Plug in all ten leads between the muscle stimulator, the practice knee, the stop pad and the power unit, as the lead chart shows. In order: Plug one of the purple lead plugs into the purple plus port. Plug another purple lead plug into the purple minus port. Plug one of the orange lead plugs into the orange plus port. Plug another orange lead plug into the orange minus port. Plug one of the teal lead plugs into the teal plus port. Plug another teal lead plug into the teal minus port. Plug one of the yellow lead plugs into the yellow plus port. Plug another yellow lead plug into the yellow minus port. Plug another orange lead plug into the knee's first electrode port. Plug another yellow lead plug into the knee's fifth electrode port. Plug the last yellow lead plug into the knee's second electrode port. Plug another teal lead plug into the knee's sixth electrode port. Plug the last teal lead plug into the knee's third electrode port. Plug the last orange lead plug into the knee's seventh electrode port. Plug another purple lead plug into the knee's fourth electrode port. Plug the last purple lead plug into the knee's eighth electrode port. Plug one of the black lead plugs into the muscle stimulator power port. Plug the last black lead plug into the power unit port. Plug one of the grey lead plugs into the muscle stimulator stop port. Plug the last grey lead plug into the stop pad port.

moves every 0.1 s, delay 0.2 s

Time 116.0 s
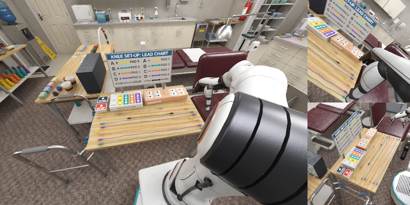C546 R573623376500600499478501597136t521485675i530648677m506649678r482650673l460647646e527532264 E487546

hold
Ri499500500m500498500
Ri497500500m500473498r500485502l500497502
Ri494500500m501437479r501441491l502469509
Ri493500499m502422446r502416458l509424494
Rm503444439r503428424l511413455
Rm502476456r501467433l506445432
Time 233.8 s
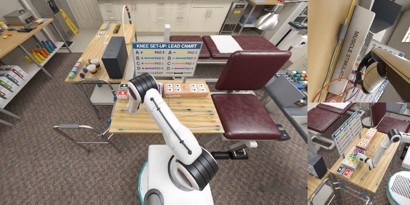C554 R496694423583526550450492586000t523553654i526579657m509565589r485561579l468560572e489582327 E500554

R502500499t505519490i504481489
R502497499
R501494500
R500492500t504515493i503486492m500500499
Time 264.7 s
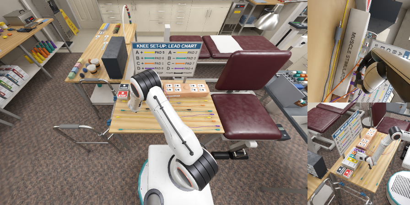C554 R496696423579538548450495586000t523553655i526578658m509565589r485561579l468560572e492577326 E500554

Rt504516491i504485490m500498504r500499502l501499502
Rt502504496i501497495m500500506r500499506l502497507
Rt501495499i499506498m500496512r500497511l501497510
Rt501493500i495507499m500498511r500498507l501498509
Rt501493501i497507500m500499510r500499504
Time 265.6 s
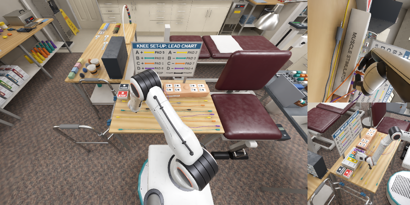C554 R496697423579538548450495586005t524547655i525586656m509561604r486558590l469556583e492577326 E500554

R503487502
R502484501500499501500
R501486499500499501500
R501491499
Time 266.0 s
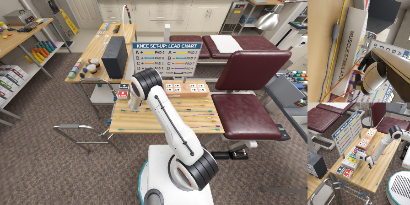C554 R497695424579538549449495586005t524548655i525586657m509562605r486558593l470556585e493575325 E500554

hold
hold
Rt500502500i500497500
Rt500504500i500495500
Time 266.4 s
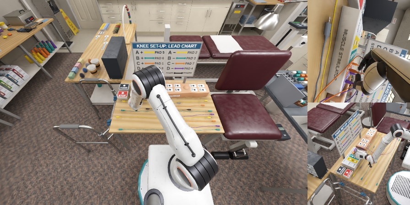C554 R497691424578539550448494585005t524548655i525586657m509562605r486557594l470556585e494571324 E500554

R501500499t500504500i501495500
Rt500504500i501495500
Rt500503500i501495500
Rt500503500i500495500
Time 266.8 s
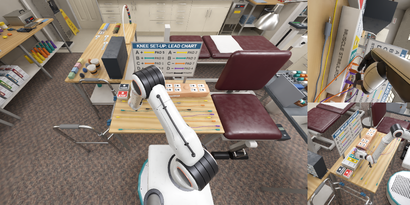C554 R497691424578539549448494586000t524551655i526581657m509562605r486557594l470556585e494572324 E500554

Rt500504500i500495500
Rt500504500
Rt501503498i501495498l500500499
Rt501504498i501494497m500500498r500500498l500500498
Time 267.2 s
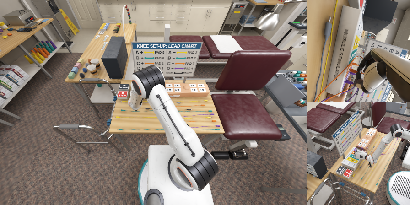C554 R497691424578539549448494586000t524555655i526577658m509562605r486557594l470556585e494572324 E500554

Rm500500497r500500497l500500497
Rm500500497
Rm499500498r500501498l501500498
Rm499500498
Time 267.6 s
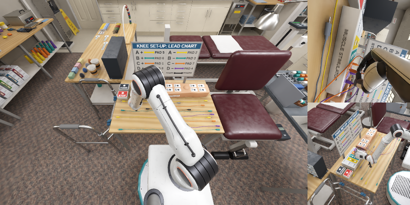C554 R497691424578539549448494586000t524555655i526575657m509562603r486557591l470556582e494572324 E500554

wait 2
R500500499
R500502499
R500504499
R501506497
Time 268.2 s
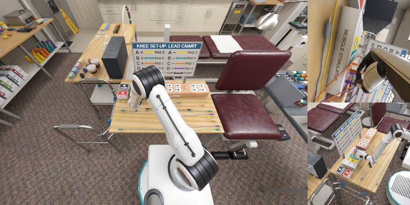C554 R497691424578539549448494586000t524555655i526575657m509562601r486558590l470556581e494572324 E500554

R502508496
R502510494t502505497i501494497m500500499r500500499l500500499
R502511494
R503509496t504506498i502492496m500500498r500500498l500501498
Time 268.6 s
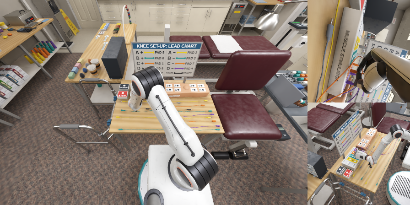C554 R496692424578539550448494585000t522555655i526576658m509562601r486558590l470556581e494573325 E500554

R503507498
Rt504507498i502491495m500500498r500501498
Rt504507497i502490494
hold
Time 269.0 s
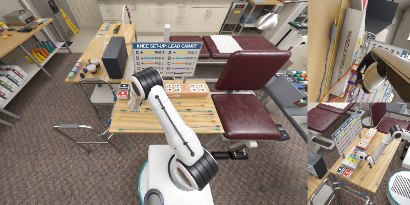C554 R496694424578539550448494585000t521556654i526577659m509562599r486558588l470557579e493574325 E500554

Rt504508496i502489493m500500499r500500499l500500499
R502506496
Rt505509496i502487492m500500498r500500498l501500498
R502505497t505509496l501500499
R502502499t504505497i501492494m500500501r500500501l501500501
R501497499t504499500i500500497m500499505r500500503l500499502
R494493494t503494501i499506498m500500508l500499502
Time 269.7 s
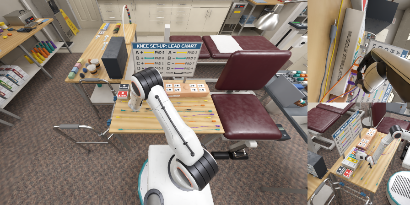C554 R496694424578539550448494585000t521556654i526577658m509562596r486558586l470557577e493574325 E500554

R484490485500500501500t502493501i499507499m500500507r500500503l500499502
R476487473499500504500m500500503r500500503l500500502
R475486465498502507500m500500502l500500502
R478489465497503511500r499500503l500500502
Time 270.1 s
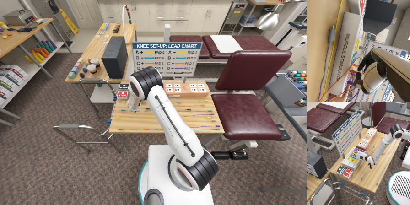C554 R493692421577540550448494585000t524552654i526582656m509562603r486558589l469556580e492572322 E500554

R482493467495504515500l501500502
R485495470494505517500r500499502l501500502
R486495471494504517500r500499502l501500502
R486496471494504517500
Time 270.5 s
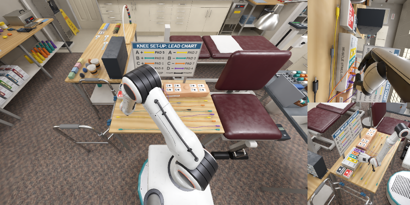C554 R483688406571554545452490587003t524549655i525584657m509562605r486558592l469556583e491562312 E500554

R486497471494504517500
R487498471493505517500
R487498471493505517500
R487498471494504517500
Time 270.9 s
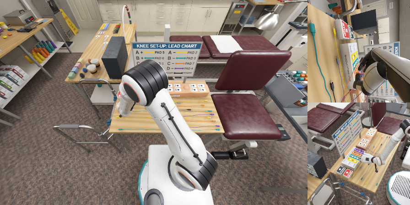C554 R475688393557574537460486591003t524549655i525584657m509562605r486557594l470556584e494553304 E500554

R487498471494504517500
R487499471494504517500
R487500472494504518500
R487501471494504518500
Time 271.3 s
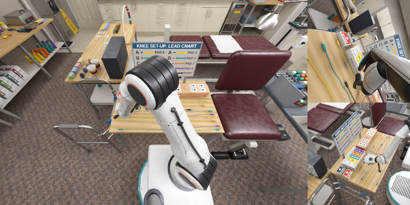C554 R468688380538589526470485594003t524549655i525584657m509562605r486557594l470556584e499546297 E500554

R487501470494504518500
R487502470493504517500
R487502471493504517500
R488502474494503516500
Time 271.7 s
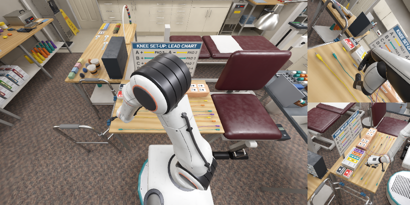C554 R460689367515597518479486597003t524549655i525584657m509562605r486557594l470556584e503541291 E500554

R489503475495503515500
R490504477495503514500
R491504478495503513500
R492504480496502512500
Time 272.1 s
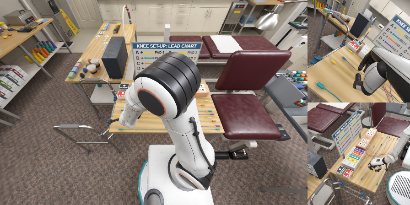C554 R453691354492599510487490599003t524549655i525584657m509562605r486557594l470556584e506539287 E500554

R492505481496502512500
R492506482496502512500
R492508482496502512500
R491511481496502511500
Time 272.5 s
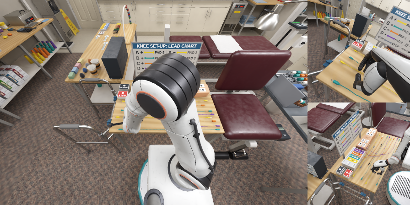C554 R449692346477597505492493599003t524549655i525584657m509562605r486557594l470556584e505539286 E500554

R492515480496502510500
R493520484497502508500
R495525489498501506500
R498523495
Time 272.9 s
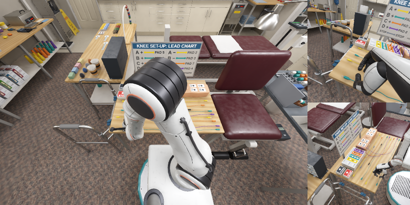C554 R444696338461592501497498600003t524549655i525584657m509562605r486557594l470556584e499542288 E500554

R500517498
R501508499
hold
hold
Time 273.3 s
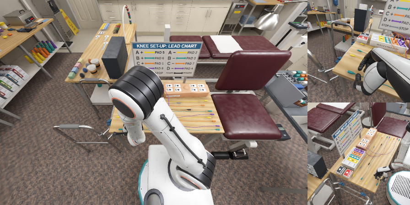C554 R441707333455589499498500600003t524549655i525584657m509562605r486557594l470556584e489550292 E500554

R493507503
R484514505
R480518506
R483518505
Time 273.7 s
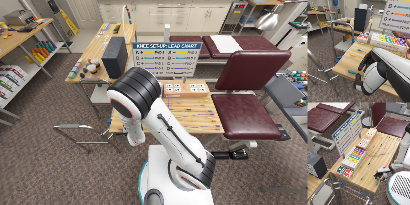C554 R440709334455589499498500600003t524549655i525584657m509562605r486557594l470556584e487552293 E500554

R490517503
R497513501
R501507500
Rt500500501i500499500r500500499
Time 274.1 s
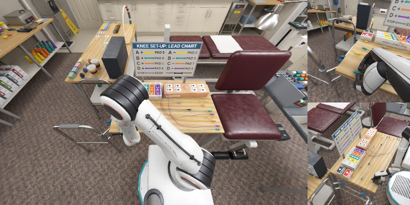C554 R433716336455589499498500600003t524549655i525584657m509562605r486557594l470556584e480560296 E500554

Rt500503500i501497499m500500497r500501497l500500498
Rt500506499i501494498m500499495r500500496l501500496
R502504499t500507499i501493498r500500496
R504496499t499504500i500497500m500500495r500500496l501501496
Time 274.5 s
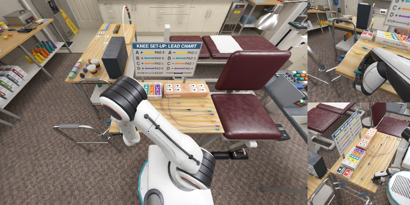C554 R432718336455589499498500600001t526550653i526582655m509562604r486557592l470556583e479560297 E500554

R507487498t499502500i500499500m500500495r500500496l501501496
R512481497t499500500i500499500r500501496
R517481495t500499500i500501500m500500496r500501496l500501497
R518485494t500500501i500499500m500502498
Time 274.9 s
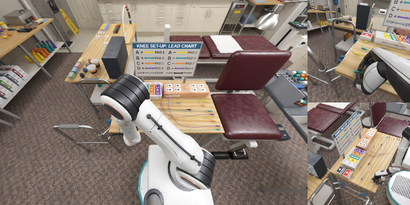C554 R434714335455589499498500600000t525553653i526581655m509561597r486557587l470557578e481558295 E500554

R515490495i500500501m500501500r500501500l500500501
R509495497t499498501i499503501m499500511r500499509l501498508
hold
hold
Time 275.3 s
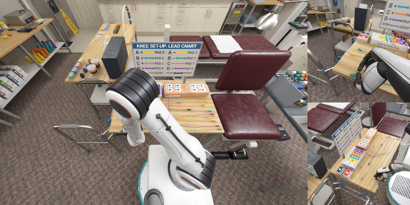C554 R441709333455589499498500600000t525552654i526581656m509562595r486558585l470557577e487552293 E500554

Rl500500502
hold
hold
hold
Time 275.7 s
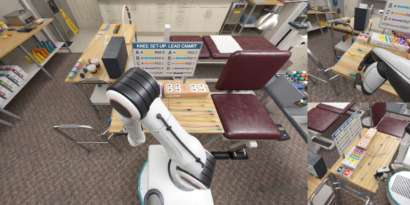C554 R441709333455589499498500600002t524550654i525585657m509561605r486557593l470556584e488551293 E500554

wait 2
R495506500500497500500t500498500i500501500
R490511501500493500500
R490513501500491500500
R493512501500491500500
R497513500500494501500
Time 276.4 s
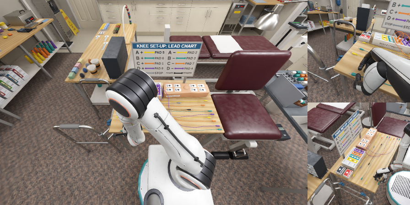C554 R439711333455589498494500600003t524549654i525585657m509561605r486557593l470556585e486554295 E500554

R500512500
R501507499
R501502499
hold
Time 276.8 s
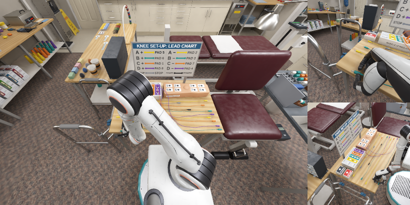C554 R437717333455589493484500599004t524548654i525586656m509561605r486557593l470556585e483559300 E500554

hold
Rt500504501i500496500
hold
Rt500504501i500496501
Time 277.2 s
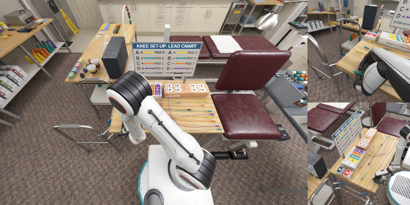C554 R436717333455589493484500599004t524548654i526585656m509561605r486557593l470556585e483560301 E500554

Rt499503501i500496501
Ri500496501
Rt499499500i500499500
Rt500501498i501498498m500500497r500501497l500500497
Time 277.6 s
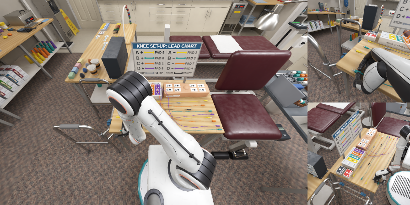C554 R436717333455589493484500599000t525552654i526581657m509561605r486557593l470556585e483560301 E500554

Rm500500495r500500496l501500496
Rt499503499i500497499r500500496
Rm500500495r500500496l501501496
Rm500500496r500500496
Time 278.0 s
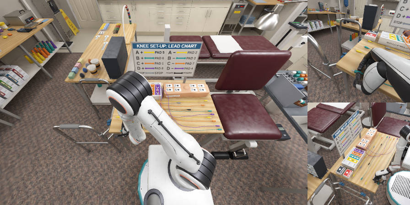C554 R436717333455589493484500599000t525552653i527580656m509562601r486557590l470556581e483560301 E500554

Rt500503500m500500496r500500496l500501497
Rm500500496r499501496l500501497
R502498500t500507498i501493497m500501497
R502491500t501514494i502487493r499502498l500501498
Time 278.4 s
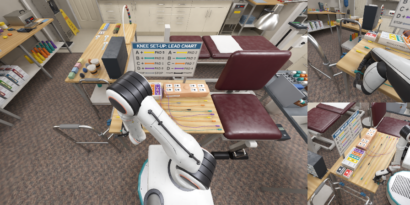C554 R436717333455589493484500599000t525552653i526580656m509562596r486557586l470557578e483560301 E500554

R501481501500500499500t502516492i503485491m500501497r500502498l500501498
R502472502500500498500t502511495i502489494m500501496r500501497l500501497
R503467506501499496500t502509496i502491496r500501497l500501497
R505465511503499493500t501509496m500501497r500501497
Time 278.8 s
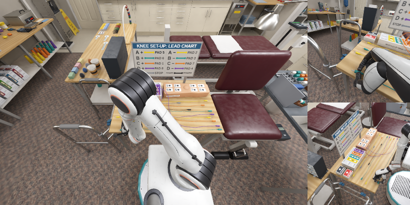C554 R437712334456589493484500599000t525554654i526579656m509563592r486559583l469558575e486556299 E500554

R505469513503498492500t502511495i502489495r499502498
R505476513503498491500t502513494i502488494
R505480514503499491500t502512494
R504484514503499492500t502513493
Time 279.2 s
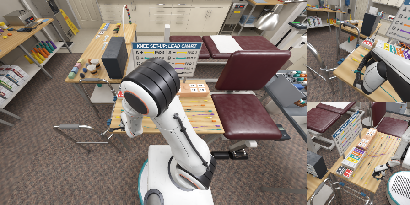C554 R439699339465594496482498598000t525553654i526579656m509564589r486560579l469559572e498544291 E500554

R505487514503498492500t502515492i503486492
R505488514503498491500t502511495i502490495r500501499l500500499
R505489514503499492500t501508496i501492496
R505490515503499492500t501510495i500490495l501500500
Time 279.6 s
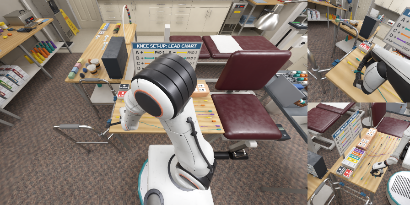C554 R442692345477597499479496598000t525554654i527579656m509564589r485560579l469559572e504539287 E500554

R506490516503499492500t501508496i500492496
R507491517504498491500t502510495i502491495
R507492519504498490500t501508496i501493496
R508492521504499490500t502509496i502492496
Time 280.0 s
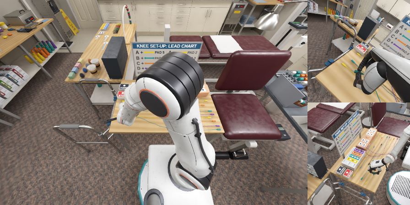C554 R444688352489599503477495597000t525553654i526579656m509564589r486561579l469560572e507538286 E500554

R509491524505498488500t502511495i502490495
R510491527505497486500t502513493i502488493
R511491531506498485500t502515492i502486492
R512492534506498484500t503517491i503484491
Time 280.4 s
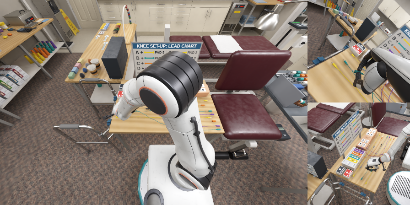C554 R449685363506599509473493596000t525553654i527579656m509564589r486561579l469560572e507539288 E500554

R512493536507497483500t503519490i504483490
R512494536507497483500
R513495536507497483500t503520490i504482490
R513496536507497483500
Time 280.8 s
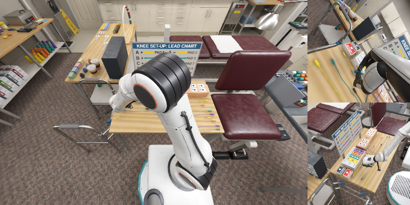C554 R455682378529594518468492594000t525554654i526579656m509564589r486561579l469560572e503542293 E500554

R513497536507497483500
R513498536508497483500
R513498537508496483500
R513499536507496483500
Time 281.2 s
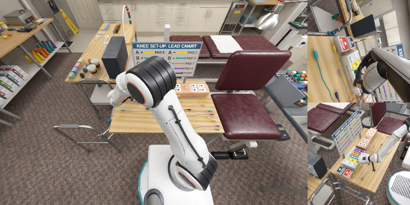C554 R461680395550582527462493592000t525554654i526579657m509564589r486561579l469560572e498548300 E500554

R513500536508497483500
R513501536508497484500
R513501537508496483500
R514502537508496483500
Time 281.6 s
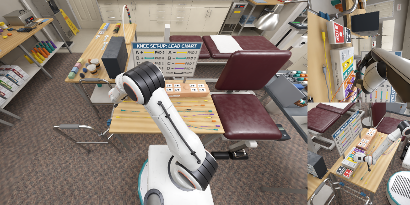C554 R468679411568564536457495590000t525554654i526579657m509564589r486561579l469560572e492558308 E500554

R516505538507496484500
R517508540506496486500
R518510536505496490500
R516512527504497495500
